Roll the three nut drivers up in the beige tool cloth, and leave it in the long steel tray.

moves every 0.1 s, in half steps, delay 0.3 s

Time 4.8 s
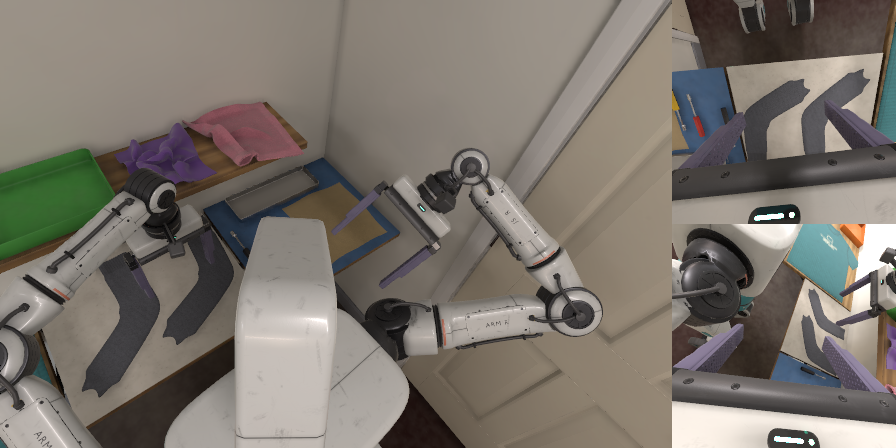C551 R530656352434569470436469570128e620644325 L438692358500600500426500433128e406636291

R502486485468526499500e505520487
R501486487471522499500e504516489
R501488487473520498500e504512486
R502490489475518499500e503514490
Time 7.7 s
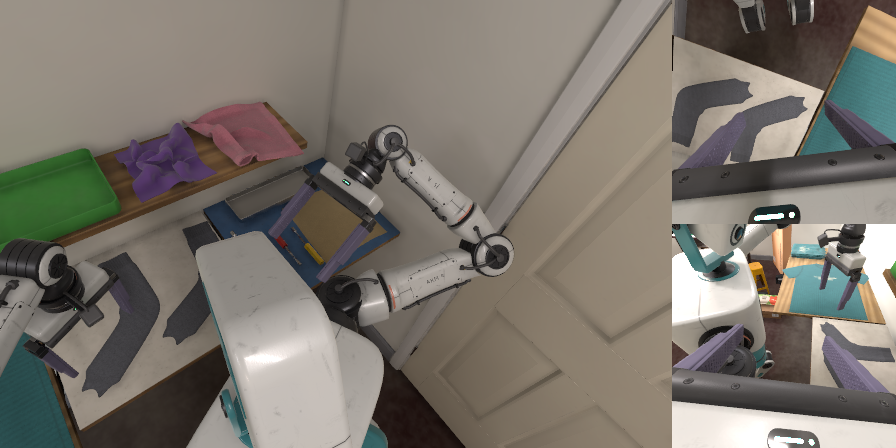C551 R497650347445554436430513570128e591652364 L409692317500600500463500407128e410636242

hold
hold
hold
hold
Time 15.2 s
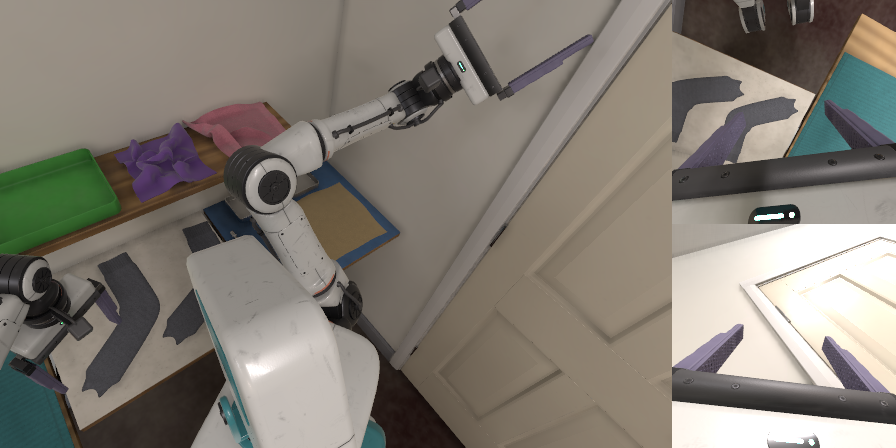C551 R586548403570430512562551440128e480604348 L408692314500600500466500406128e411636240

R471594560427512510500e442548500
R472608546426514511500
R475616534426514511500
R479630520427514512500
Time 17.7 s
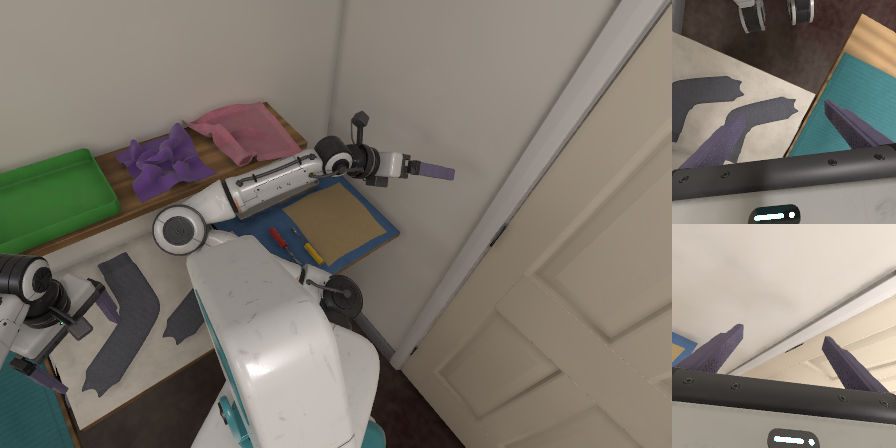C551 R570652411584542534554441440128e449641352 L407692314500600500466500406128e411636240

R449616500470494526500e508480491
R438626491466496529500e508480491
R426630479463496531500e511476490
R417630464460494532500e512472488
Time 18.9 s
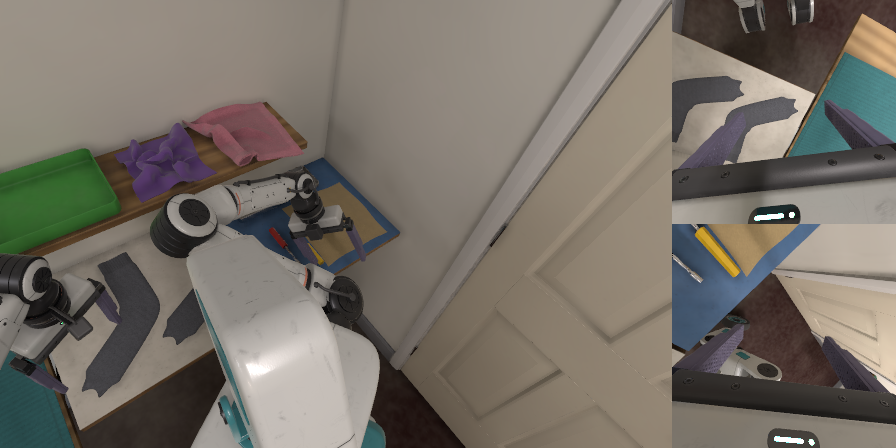C551 R523720386544587480588453493128e454629344 L407692314500600500466500406128e411636240

R455508415465494504500e512482491
R465502426470494503500e511484493
R474496438476494502500e510486495
R482494452481496500500e508490498
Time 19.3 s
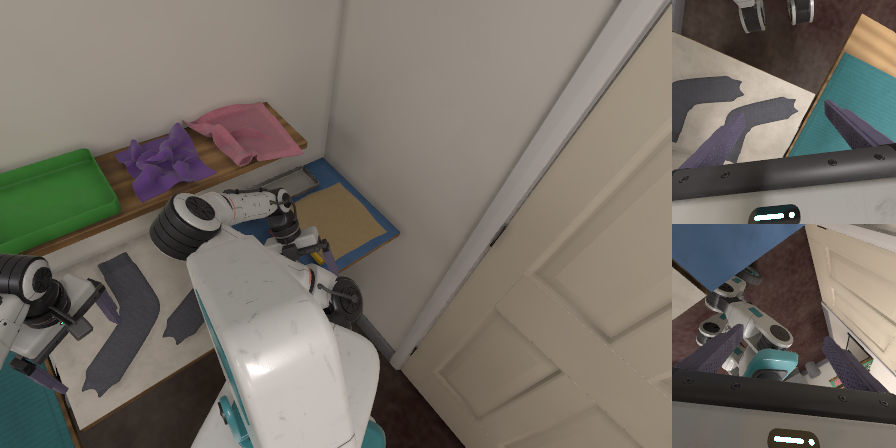C551 R509725363542579455590459513128e456625341 L407692314500600500466500406128e411636240

R489496468486498501500e504494500
R494498483e503496502
R497498493497500501500
hold
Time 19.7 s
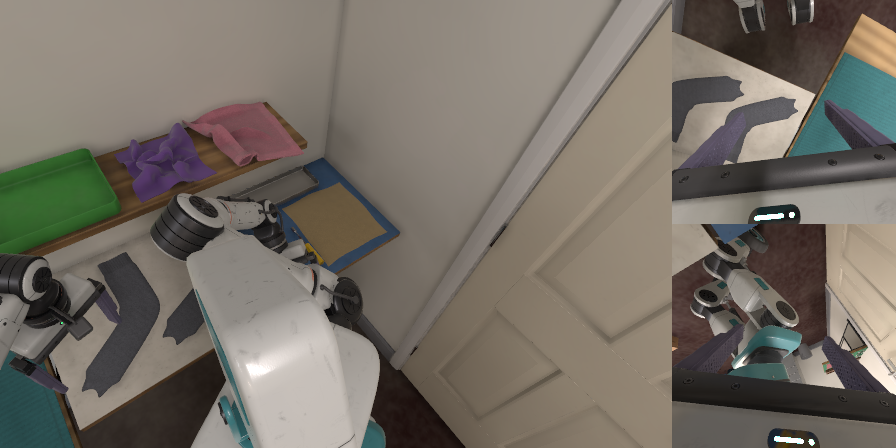C551 R506724355544573447590461521128e458623340 L407692314500600500466500406128e411636240

hold
hold
Re512486514
Re527472525
Re528472524
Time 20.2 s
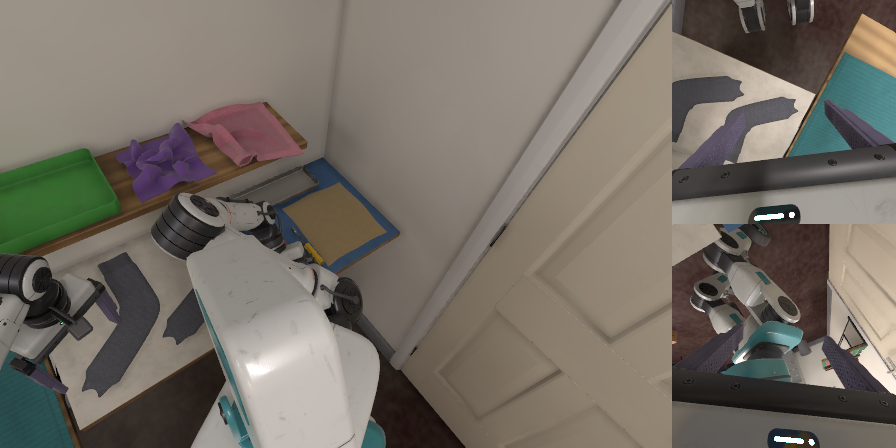C551 R506723354543572446590462522128e458622339 L407692314500600500466500406128e411636240

hold
hold
hold
B499500503
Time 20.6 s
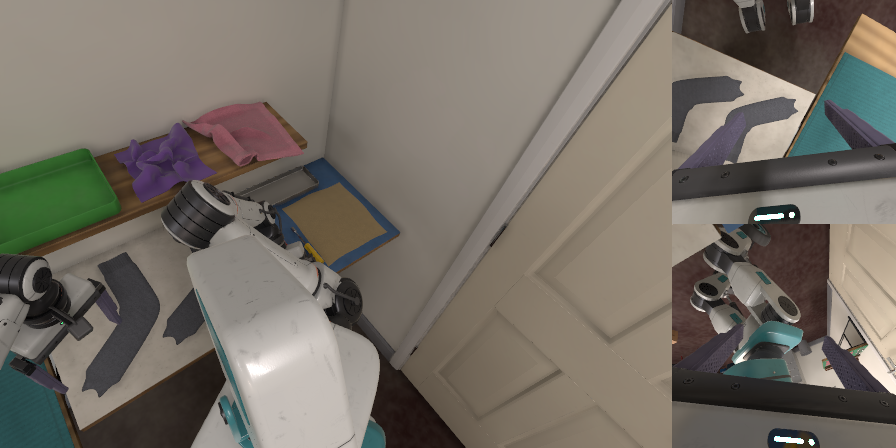C551 R506724354543572446590462521128e463618344 L407692314500600500466500406128e411636240

B495500511
B489500523
R501500498 B484499536
B479499547
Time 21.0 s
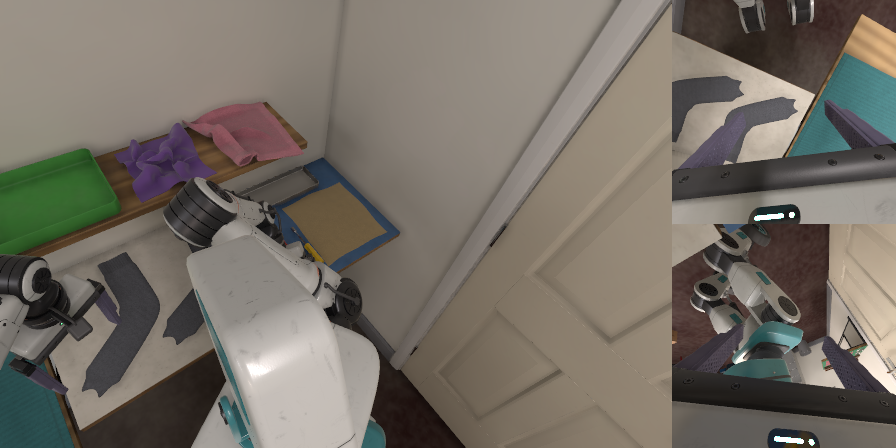C551 R505724354544572447590462523128e462618343 L408692313500600500467500406128e412636239

L499500497 B475499556
B472499564
B469498570
R498500499 B467498574
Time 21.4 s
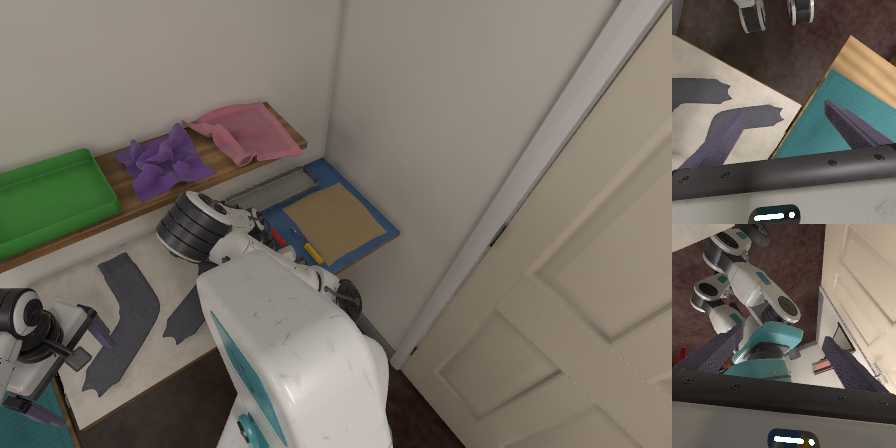C551 R503724350551572453586462535128e462618333 L412692296500600500480500402128e426636223

B466497576
R500500500 B466497576
B467498574
B469498569
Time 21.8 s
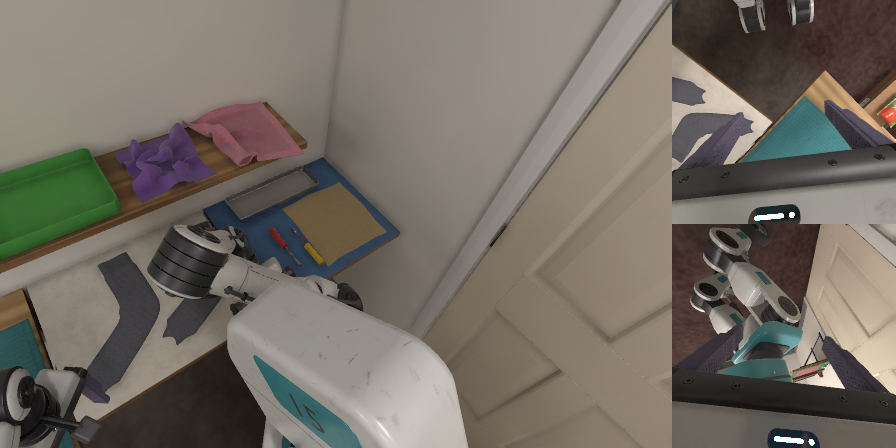C551 R500724342561572467574462555128e464618317 L425692267500600500505500400128e453636202

B472498563
B476498556
B480499547
B485500535
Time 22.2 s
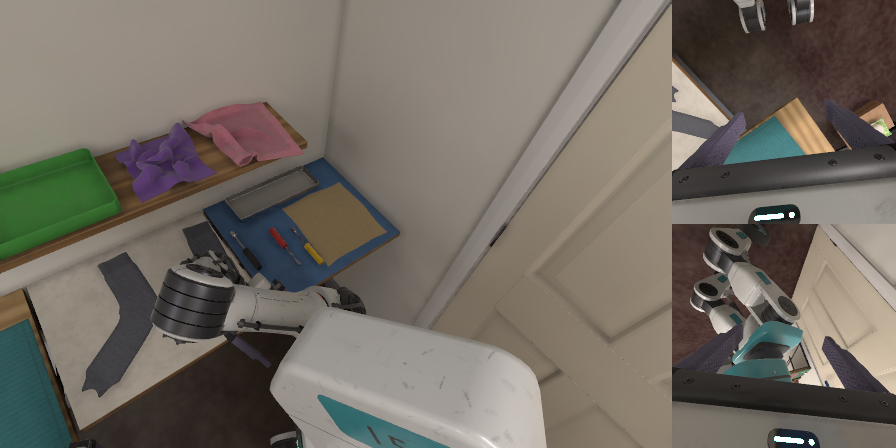C551 R500724336566572479563462568128e469618303 L440692248500600500524500403128e483636188

L499500502 B490500523
R499500502 B495500511
R501500503 L498500503 B498500500
B498500489
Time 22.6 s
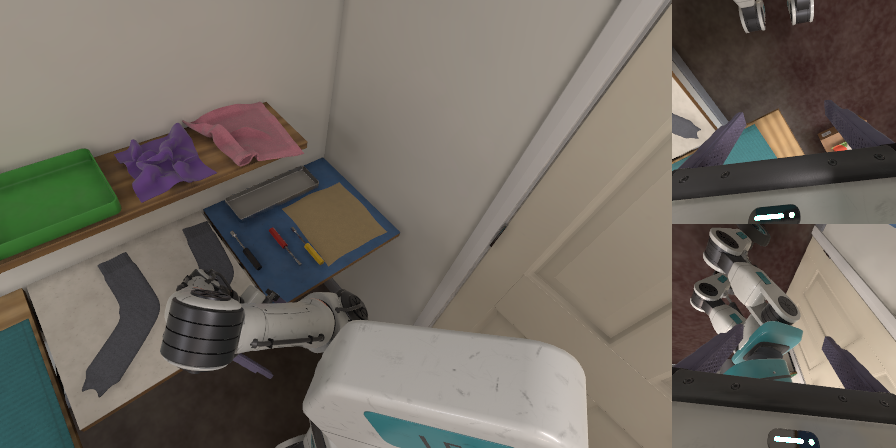C551 R500724332568572487555462575128e473618296 L450692238500600500535500406128e500636184

B496500480
B493500471
B491500463
L499500502 B489501455
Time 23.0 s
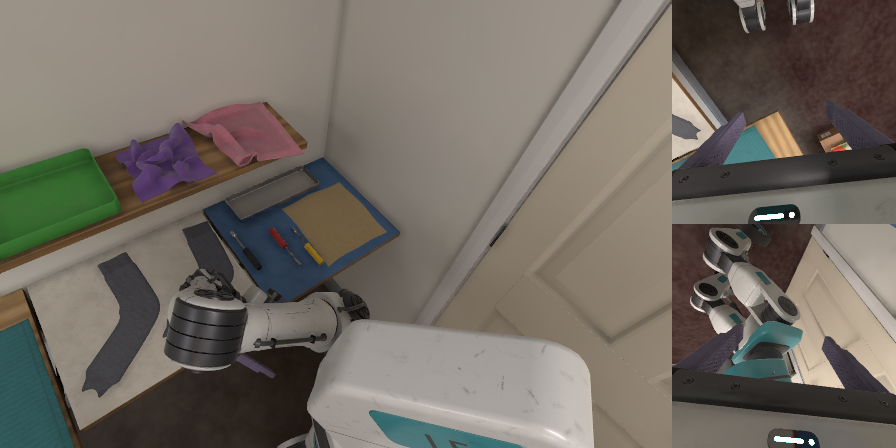C551 R502724334568572485557462573128e475618299 L450692242500600500532500405128e499636186

B487501447
R502500501 B486501440
L502500501 B485501435
B483501430
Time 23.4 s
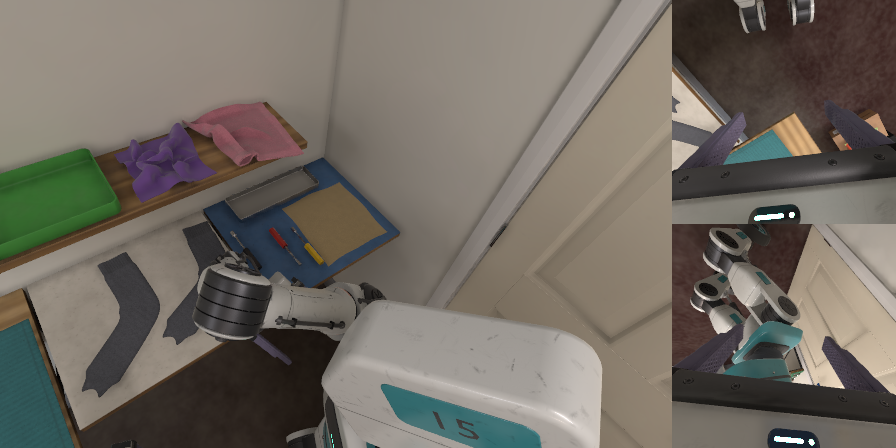C551 R517723343564572475568462563128e483618311 L451692260500600500517500401128e492636196

B482501425
B482501422
B482501421
L500500500 B481501420
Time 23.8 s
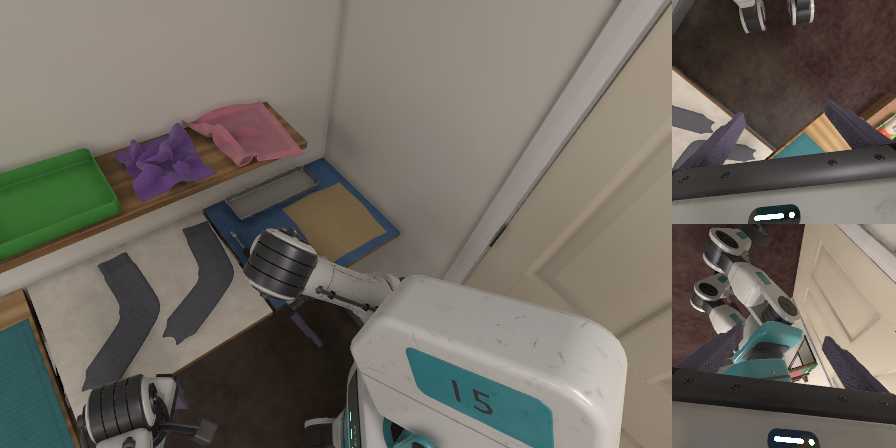C551 R541724351557572461580462547128e499618327 L458692285500600500495500400128e483636213

B481502419
B481502420
B482501423
B483501427
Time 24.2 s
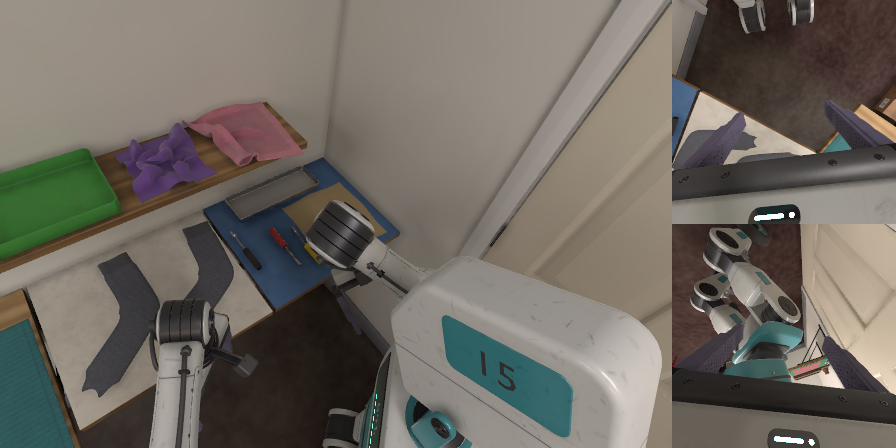C551 R568724354546572448589462526128e522618341 L472692310500600500471500404128e478636234

B484501432
B485501437
B487501442
B488501449
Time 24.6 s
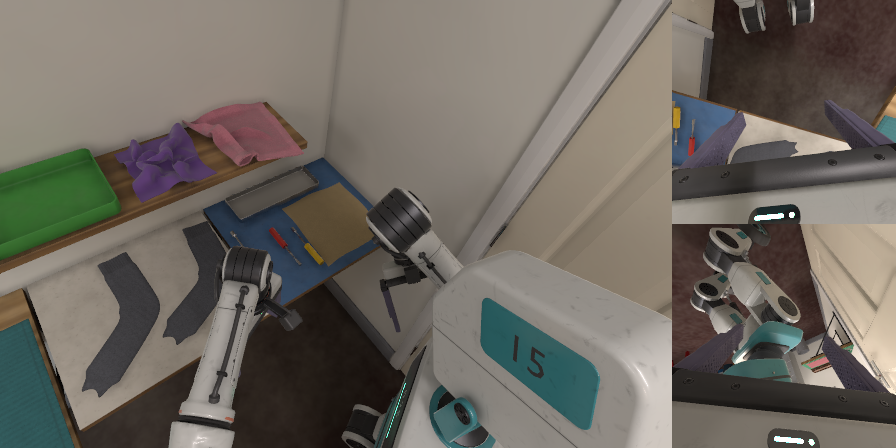C551 R589724352535572440592462508128e545618348 L486692328500600500453500412128e479636254

B490500457
L498500499 B492500466
B494500475
R497500501 B496500483
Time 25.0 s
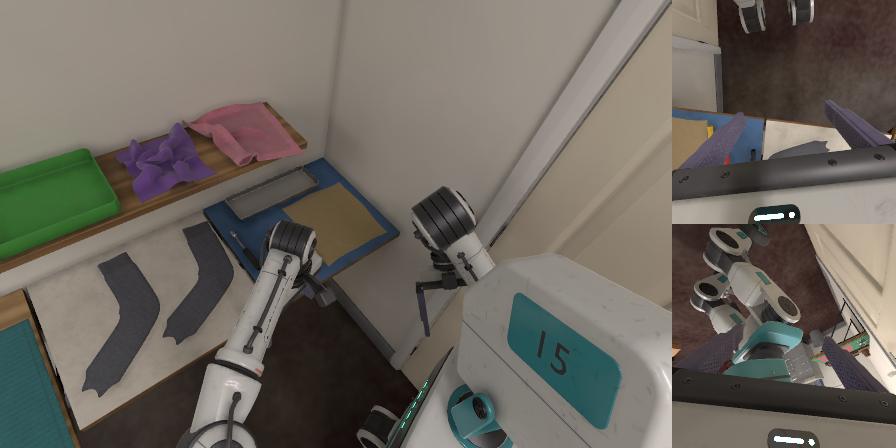C551 R608724346524572435592462492128e562618350 L502692340500600500438500421128e481636267

L498500499
L498500499
hold
hold
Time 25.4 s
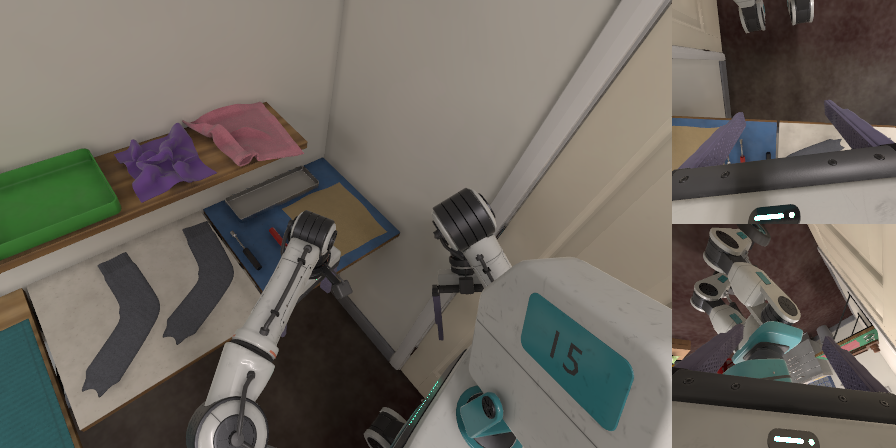C551 R612724344521572434592462488128e567618350 L506692342500600500435500424128e483636272

hold
hold
L499502502501498503500
L494508506505496508500
L487518513509494517500
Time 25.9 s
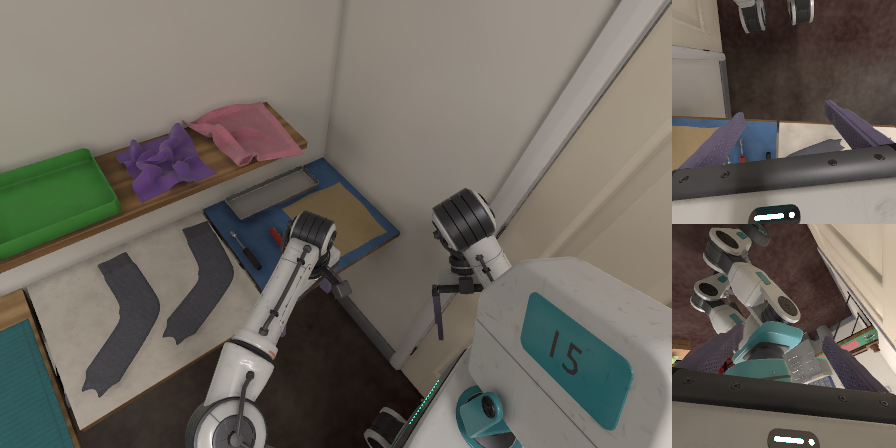C551 R611724345522572434592462489128e567618350 L506692342500600500435500424128e482636272

L480528521513490524500e508484498
L478534529521488531500e512476496
L472534535528490535500e512472491
L462528540537498536500e510468483
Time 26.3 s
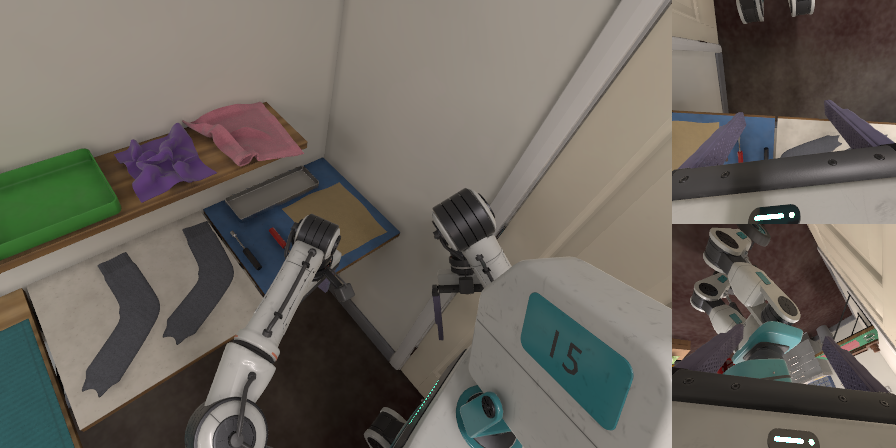C551 R611724345522572434592462489128e567618350 L504695344491600504438498421128e483634271

L460522544541510536500e509464473
L473518537542522532500e510464468
L495516525537532524500e510462464
L507508516531542518500e507462457
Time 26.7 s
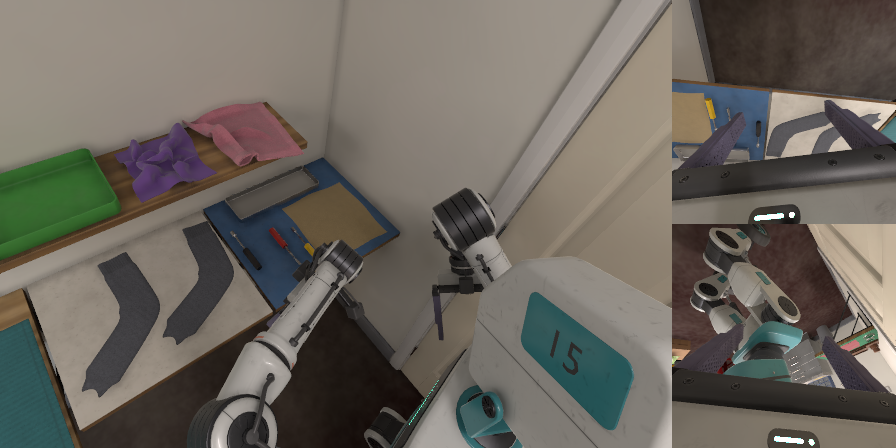C551 R611724345522572434592462489128e567618350 L497702353465590526442502419128e486628268

L516502505523550516500e504466451
L528504491515554514500e502472450
L542510476508552510500e503476453
L548516466501546505500e503480460
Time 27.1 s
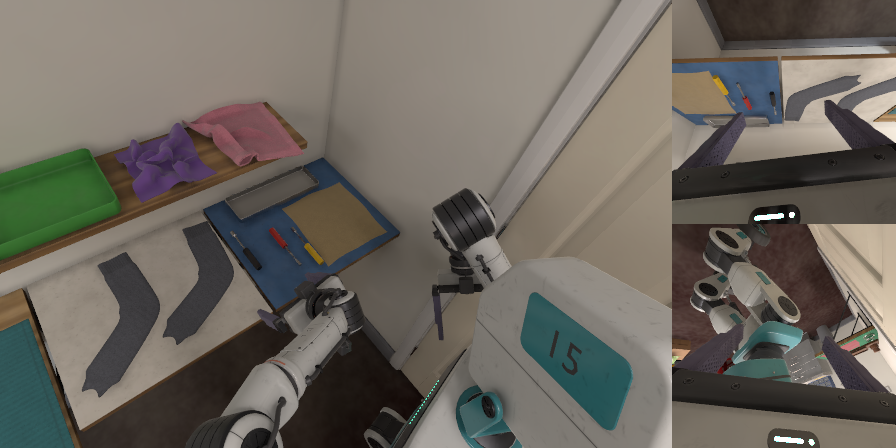C551 R611724345522572434592462489128e567618350 L495704358463572558421509439128e487620259

L547518465499536502500e505484468
L537516469497526501500e504488477
L523512477496518500500e505492484
L512506488e502494492
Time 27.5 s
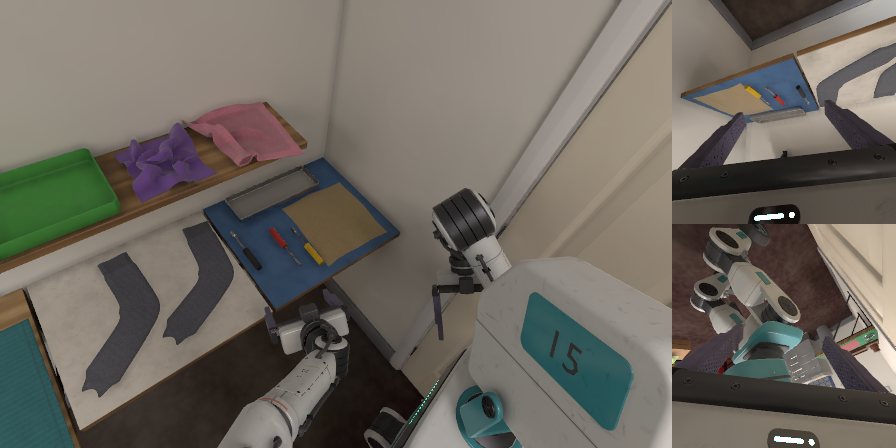C551 R611724345522572434592462489128e567618350 L506708351485567573404506474128e488615250

Le503498499
L500500500500500500500
L499500502
hold
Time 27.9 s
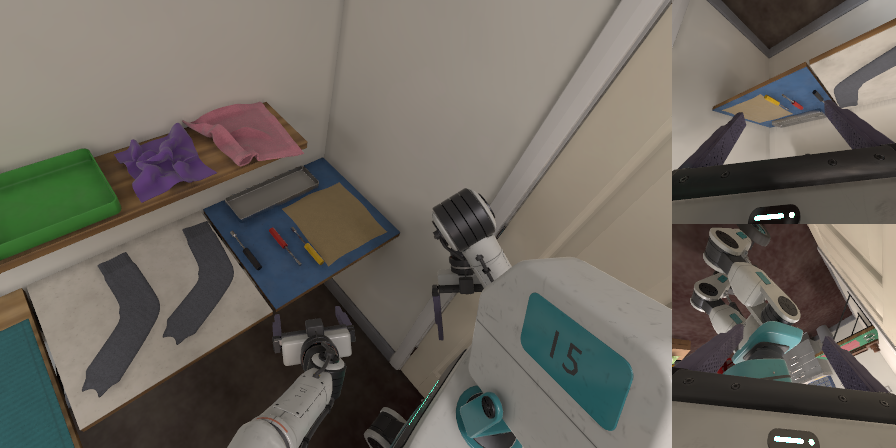C551 R611724345522572434592462489128e567618350 L509709347491568572402506482128e488614248

L502500501
L508498507503504499500
L520494517505512499500e497504505
L531490526507520497500e498504508
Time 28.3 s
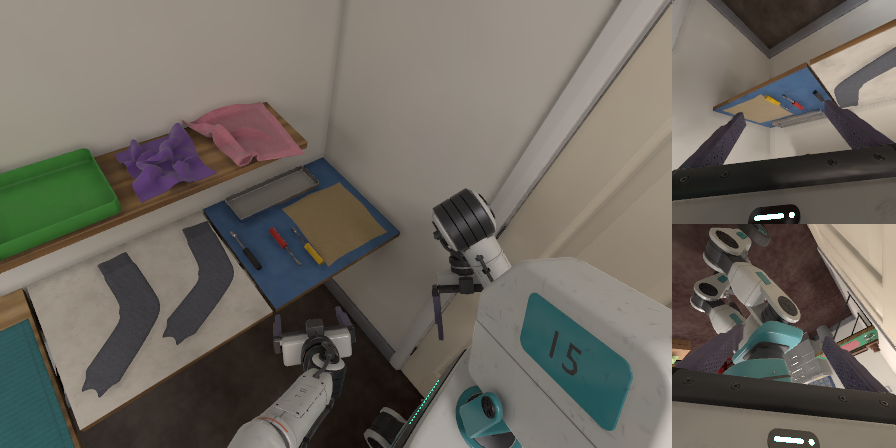C551 R611724345522572434592462489128e567618350 L509709348491568572402506482128e488615248

L543486533508528498500e492508509
L556484536510536499500e487516511
L564484534512542500500e485520514
L571488526512548500500e482524515
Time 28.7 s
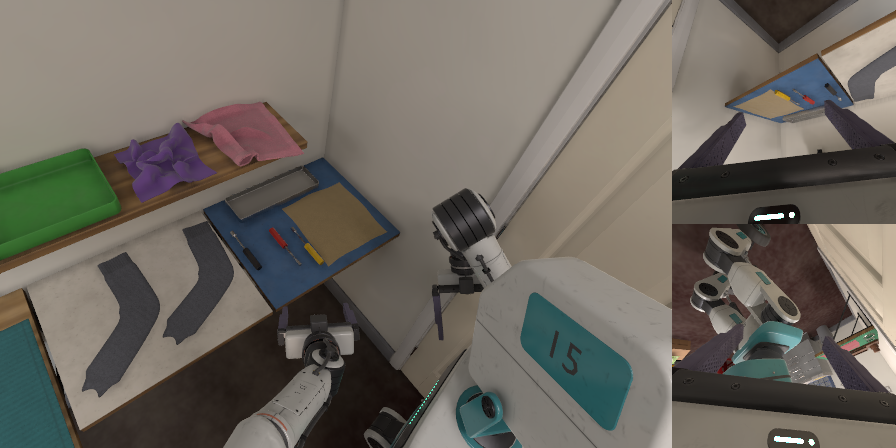C551 R611724345522572434592462489128e567618350 L516707353503565576400508497128e487616250

L572494515511552502500e479528515
L570502504508554507500
L561512492504556512500
L549524480501558514500
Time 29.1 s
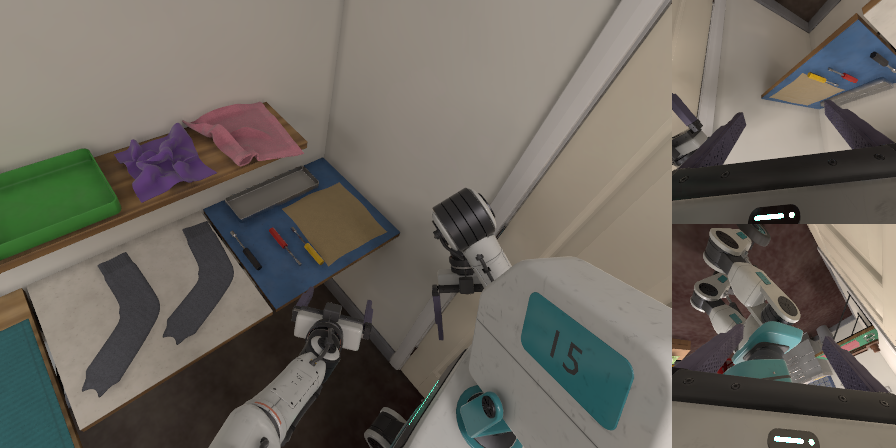C551 R611724345522572434592462489128e567618350 L533705358533559574407505537128e484621253

L532538470499556518500e479538515
L511550462496552523500e477542514
L490560459491548527500e480538514
L471564459489544531500e486534515
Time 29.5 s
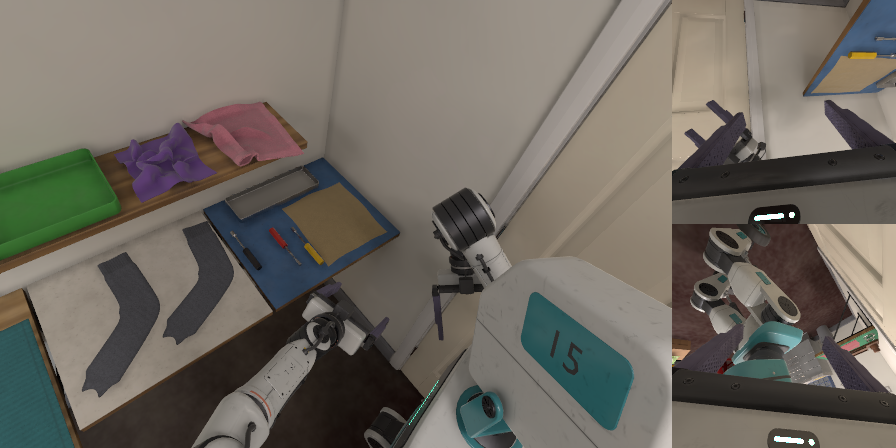C551 R611724345522572434592462489128e567618350 L542710354552563558428496569128e480628257

L456568460488538532500e489532514
L444564464487532534500e490530513
L437560469487526534500e489528510
L437552474489520531500e492522509
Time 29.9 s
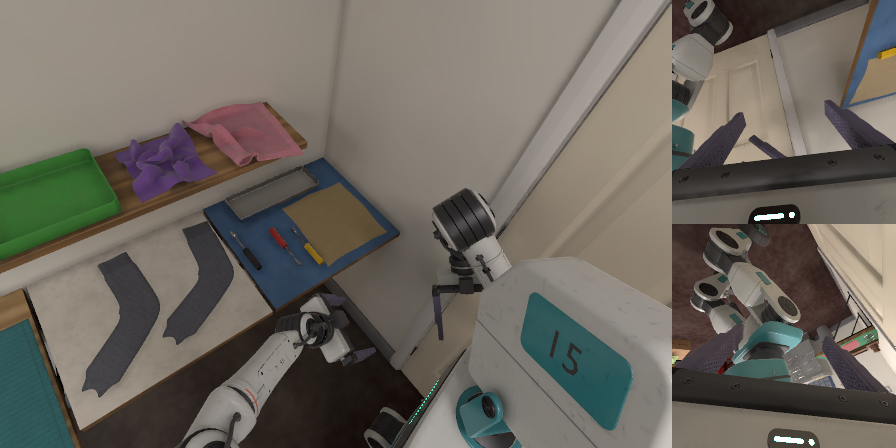C551 R611724345522572434592462489128e567618350 L536724345552578535456489589128e476636260

L441542478491514527500e495518509
L449532484491510523500e498514508
L460522490492508516500e499510506
L475514495496506511500e500506504
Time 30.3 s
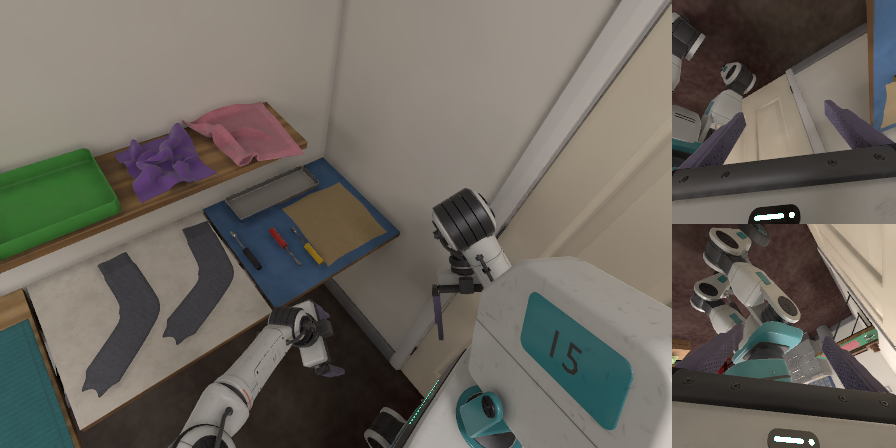C551 R611724345522572434592462489128e567618350 L521736339536591519475490596128e474642262

L489506498
hold
hold
B502500499
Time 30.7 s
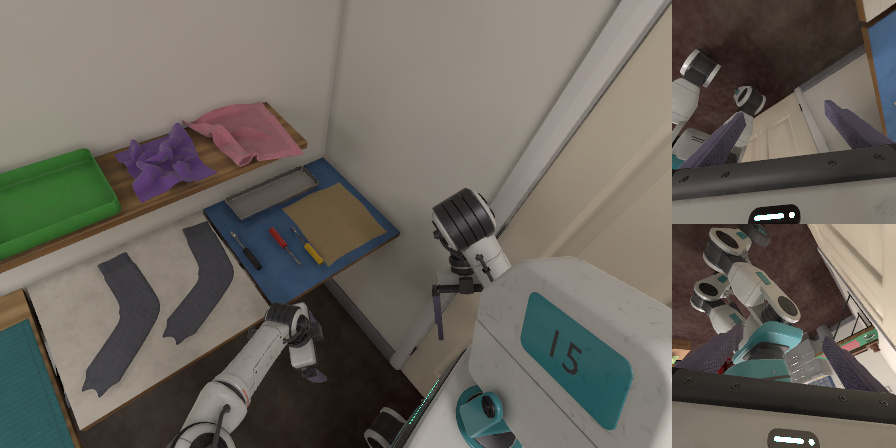C551 R611724345522572434592462489128e567618350 L516739338530594516479491597128e474643263

B509500495
L500500500 B521500489
B534500482
B545499476
B554498471
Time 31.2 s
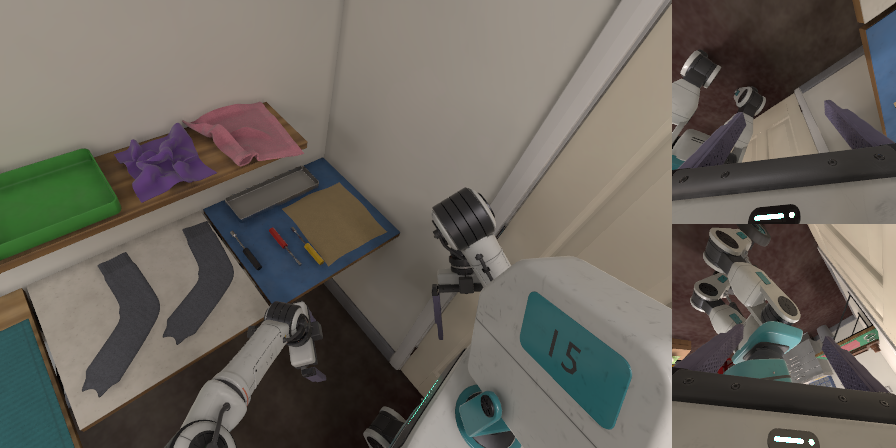C551 R611723346521572434592462488128e565618353 L516738340530594516480490597128e471643268

B560498467
B563498466
R500500500 B562498466
B558498468
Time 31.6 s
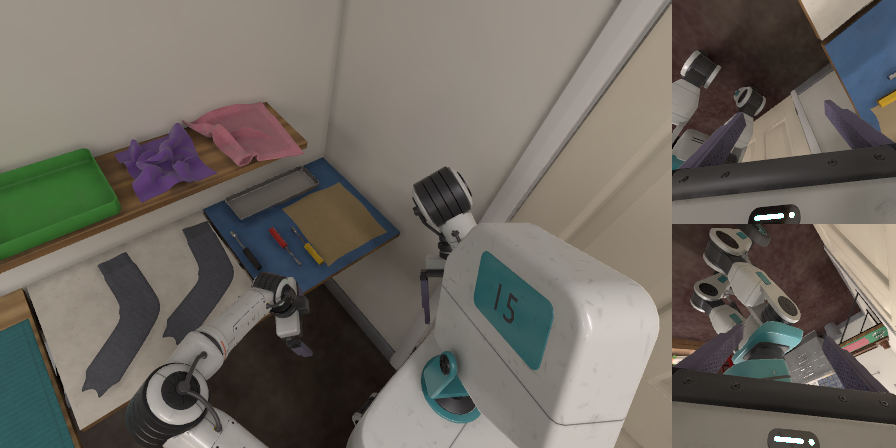C551 R601724358516572433590462481128e556618370 L506738360531594513487490599128e454643293

B552499471
B544499476
B534499482
B521500488
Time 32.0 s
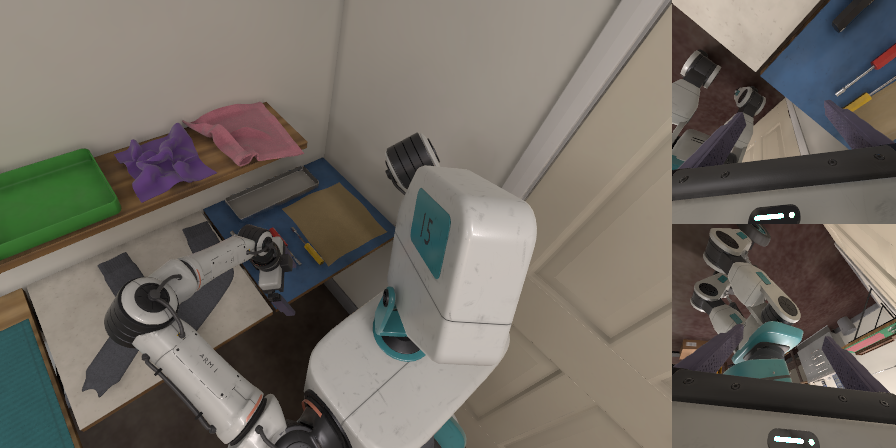C551 R590724376508572431588462471128e547618390 L495739389532594509499491600128e439643324

R501500498 B508500495
hold
hold
hold
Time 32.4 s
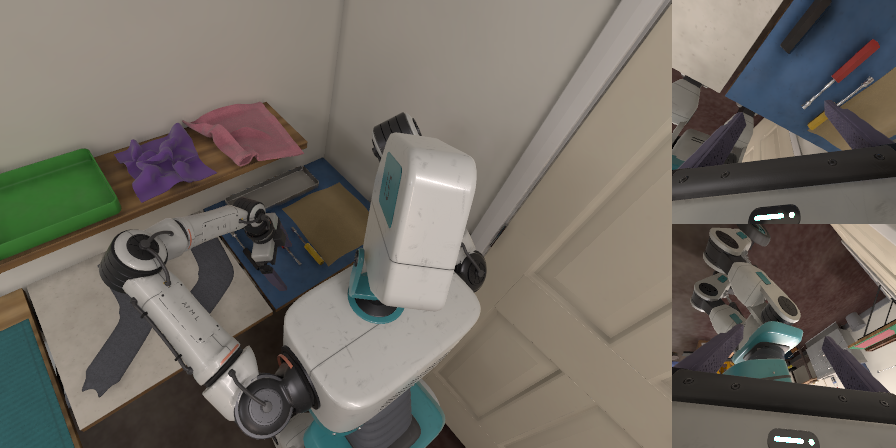C551 R586724383506572431586462467128e544618399 L492739399533594508503491600128e433643337

hold
hold
hold
R473512542510506499487 L486502508506510513489
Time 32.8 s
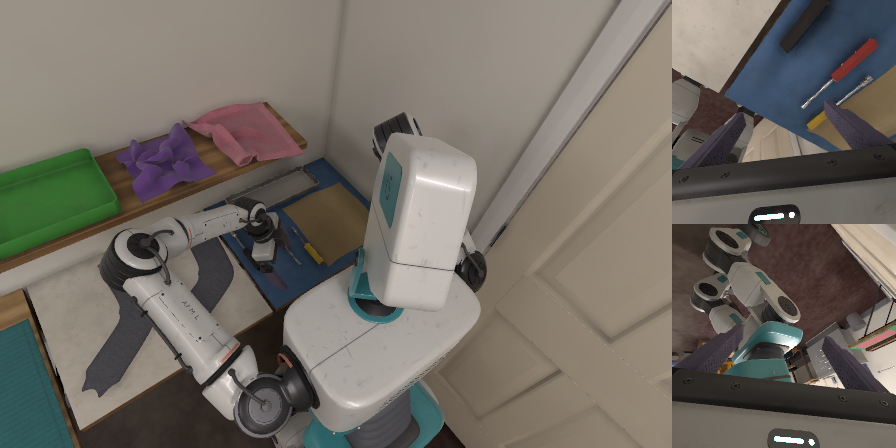C551 R586724383506572431587462467128e545618399 L493738399533594508502491600128e433643336

R444522585523512497474e486506492 L473504514510520527477
R434526603527514498500e485506491 L471506518511524532500
R437524602527516498471e487508495 L468506518511524532466
R438522603527516498500e487512499 L469506516511524532500
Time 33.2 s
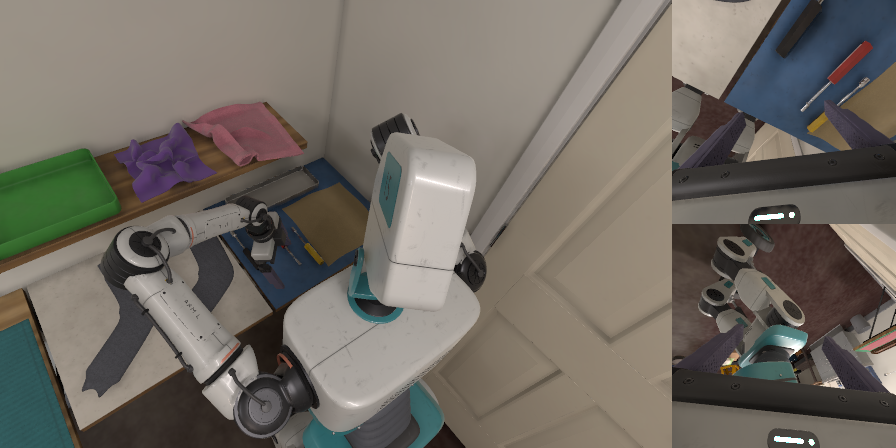C551 R581726392504577437584464461118e543619398 L490739400524597510511487599128e436640338

R440520608527516498487e486514501 L469506516511524532489
R441518609529516499500e486516503 L469506516512524531500
R444516609529516499487e487518506 L469506516512524531489
R448512611527514498500e489518510 L468504518513524533500
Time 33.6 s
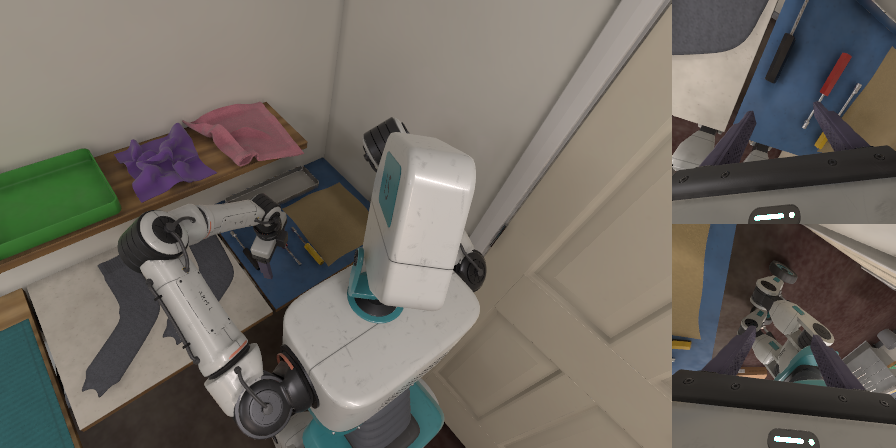C551 R567731415500588453578471445076e539622398 L483740404503599516532484593083e444634341

R451510613527514498487e490522513 L469506516511524532489e530488513
R453508614529516499500e492524514 L469506516511524532500e507508511
R453506614529516499486e491526515 L469506516512524531488e504512512
R454502615527514498500e492530521 L471504518512524531500e502514513
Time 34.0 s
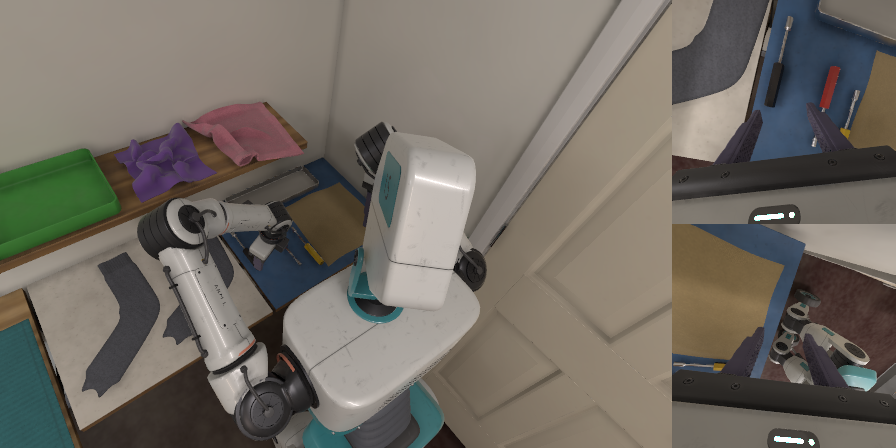C551 R556733439498596471571481432050e537626400 L476741408484595526553486584061e451630344

R454500615524512498485e496534526 L469504516511524532489e491526511
R454498615522512499500e501538533 L468506518511524532500e482536510
R455498606519510500500e503540534 L471506518513522529500e479538508
R473498565513506498500e504526521 L484502511508514519500e485522505
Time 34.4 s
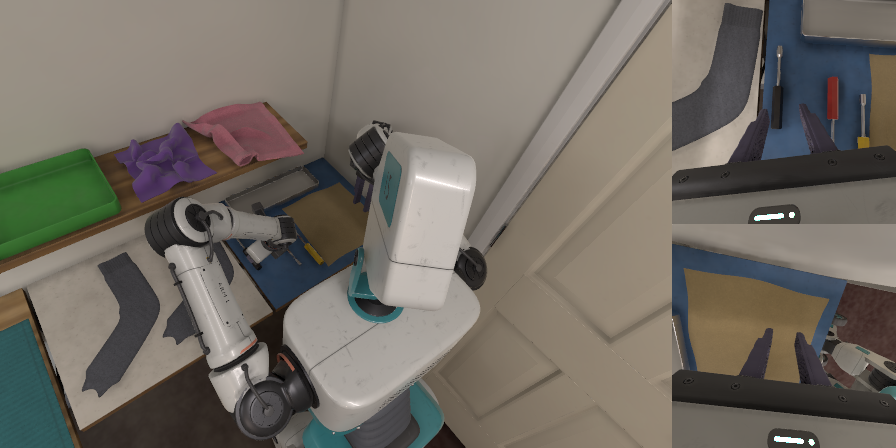C551 R545734467498600492562495422021e535633405 L469743412466585541571495570038e451634347

R491500523e501508505 L495500504503506507500
Re500500500
hold
hold
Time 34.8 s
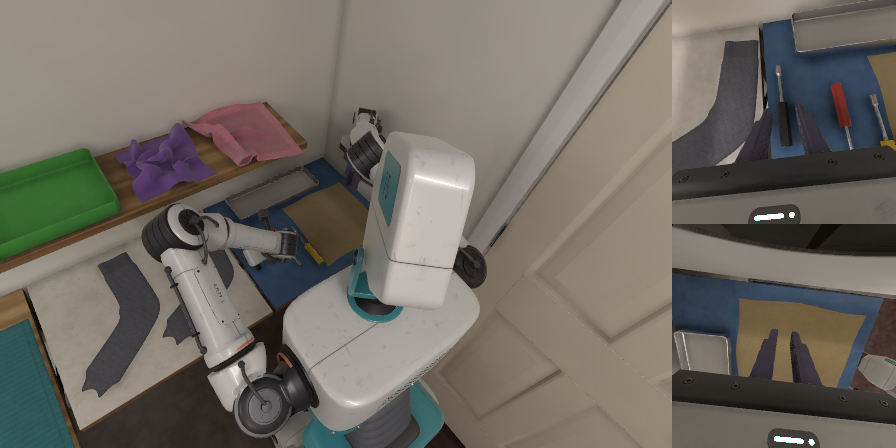C551 R540734478499600499559499419021e536639410 L466743414461579548578500563038e448640348

hold
L495518501e487522502
L491536504e476546504
L488542504500502500500e478550506
L491538504e482544503
